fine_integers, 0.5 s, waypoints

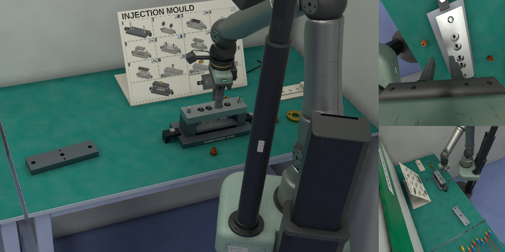R 320 261 150, 1 0 -100, 97 25 1, 30. Base. Camera -1151 245 1173, 79 5 -61, 11 -99 7
31997,26075,15036,19173,24807,61,2997,0,0,0

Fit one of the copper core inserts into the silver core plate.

25909,25298,9950,23315,21022,14,2997,-2,-4,0
